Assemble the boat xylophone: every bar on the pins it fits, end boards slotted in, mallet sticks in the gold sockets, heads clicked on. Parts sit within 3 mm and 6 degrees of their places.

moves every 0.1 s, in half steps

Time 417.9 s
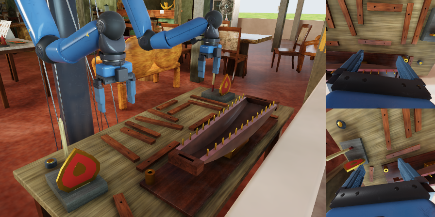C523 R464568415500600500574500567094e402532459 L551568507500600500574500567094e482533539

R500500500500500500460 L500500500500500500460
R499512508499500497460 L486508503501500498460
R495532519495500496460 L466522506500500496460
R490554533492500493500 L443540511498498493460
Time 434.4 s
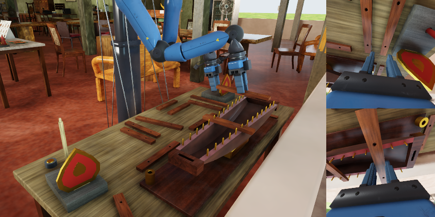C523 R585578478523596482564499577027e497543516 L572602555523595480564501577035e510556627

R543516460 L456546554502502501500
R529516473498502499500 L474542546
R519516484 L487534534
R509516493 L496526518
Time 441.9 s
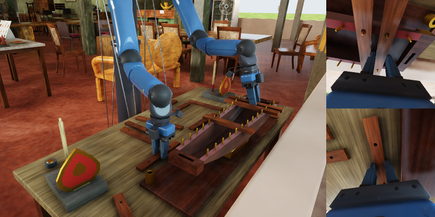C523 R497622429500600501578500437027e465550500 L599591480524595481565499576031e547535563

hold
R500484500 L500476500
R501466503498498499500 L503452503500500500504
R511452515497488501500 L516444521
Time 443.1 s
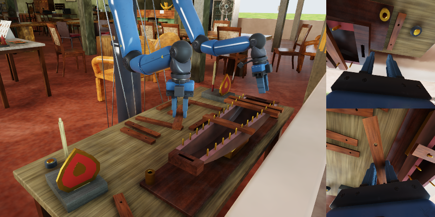C523 R517589446501600494599498487027e468553510 L620590511523595480565500576035e552543579

R575452534501462498500 L532580551
R582460533501462498500 L525578541
R587468530501464498500 L520570533
R588476527503464499500 L513554522
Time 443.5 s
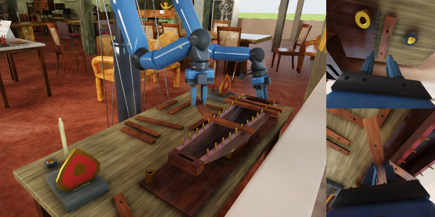C523 R536580453504600495599497515027e477550507 L626607520522595480565500576035e553545584

R589482525502464501500 L508540514
R589488525502464501500 L504528508
R589492525502464501500 L501516503
R588498522502464501500 L500506500500500500500
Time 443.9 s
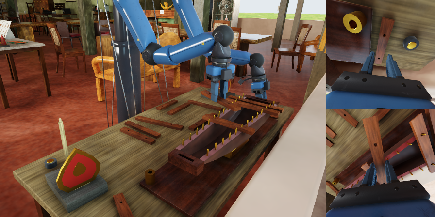C523 R555578459503600498591498542027e489544504 L626612521523595480565500576035e554545585

R588500520502464501500
R587504520502464501500
R582506520501464503500
R575508517501468503500
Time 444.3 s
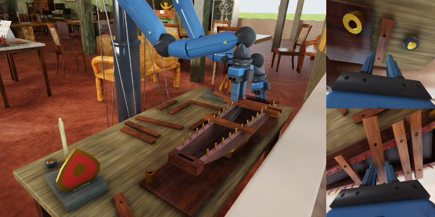C523 R574580463501600500576499565027e503534502 L626612521523595481565500576035e554545585

R565508516499472502500
R549510512500478500500
R533510508500484500500
R516512504
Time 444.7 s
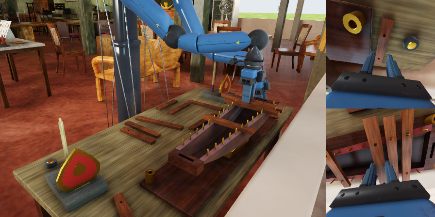C523 R584582466500600501565500576027e512525501 L626612521523595481565500576035e554545585

R504512500
R498508499
R498502499500500500500
hold
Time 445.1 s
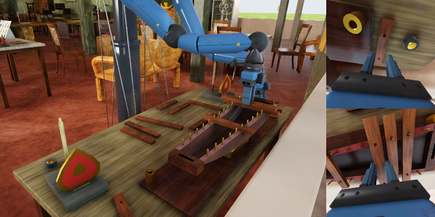C523 R584584465500600500565500576027e513524501 L626612521523595481565500576035e554545585

hold
R497504501 L500520500
R496508500500498500500 L500540500
R497514501 L500540500
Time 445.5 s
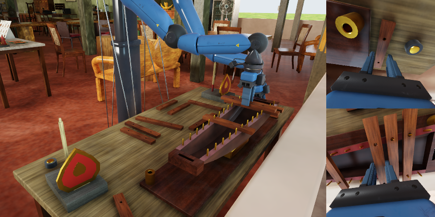C523 R584586465500600500564500576027e512525501 L626618521522595481565500576035e555544584

R500520500 L498530499500500500465
R500522500 L498516499
R500522500 L500504500
R499520502
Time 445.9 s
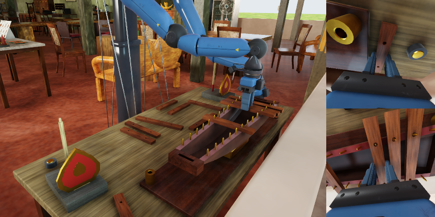C523 R584591465500600501564500576027e513524501 L626621521522595481565500576027e555544583

R500516500498500499510
R498508499500500500504
hold
hold
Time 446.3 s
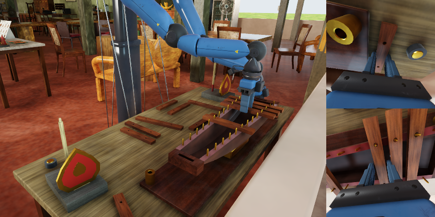C523 R584592465500600500564500577037e513524501 L626621521523595481565500576027e555543583

R500500500
hold
hold
hold
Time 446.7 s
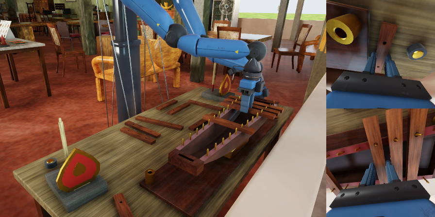C523 R584592465500600501564500576031e513524501 L626621521522595481565500576027e555544583

hold
hold
R500476500 L500484500
R497454503498498499513 L498466499
R479454522497490497500 L489446496
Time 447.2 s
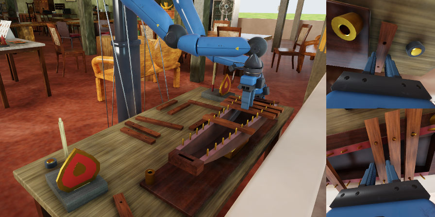C523 R584589465500600500564500577031e512525502 L626619521523595481565500576027e555544584

R459464542497482497500 L477432493
R444470558496474494500 L467430490
R441472567496468492500 L463438486
R438478573498464493500 L467454485
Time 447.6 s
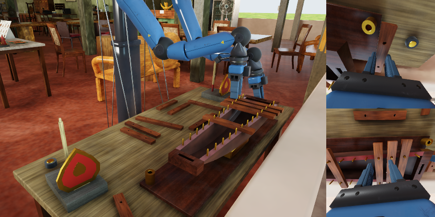C523 R575581475505600497551500586044e499540511 L621605519523595480565500576027e549547586

R443482573499464491500 L476470489
R447490572499466491500 L487486495
R450494571500466494500 L496494499
R450500571502464494500
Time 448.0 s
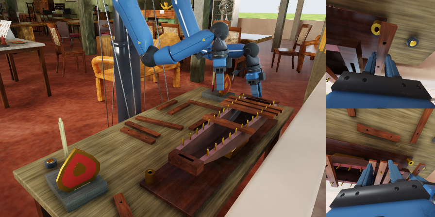C523 R561577493513599499524498597044e485550520 L617599517523596481565500576027e548548586

R452504570505464493500
R452510570505464493500
R453516568504464495500
R453522568505464498500
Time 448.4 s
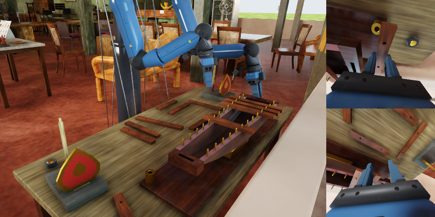C523 R552578506517598504500496600044e471555526 L617599517522596481565500576027e548547586

R453526568505464498500
R452532565503464497500
R448536564503466499500
R445542563502466501500
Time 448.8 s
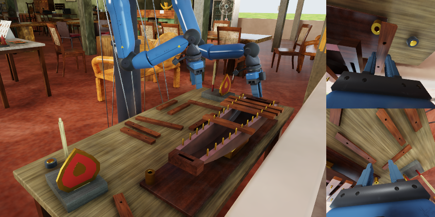C523 R540586522517598512469493595044e457557531 L617599517522595481565500576027e548547586

R443546562500464500500
R440548559498464499500
R436550557497466501500
R432552556496466500500
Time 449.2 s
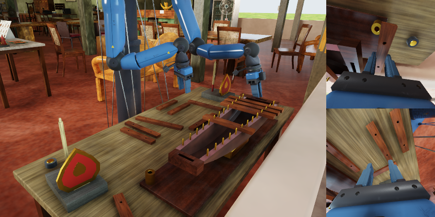C523 R526597536513598515445494583044e442557533 L617599517522595481565500576027e548547586

R430552555496468500500
R432548549494470500500
R438542539494474498500
R450534530496480499500
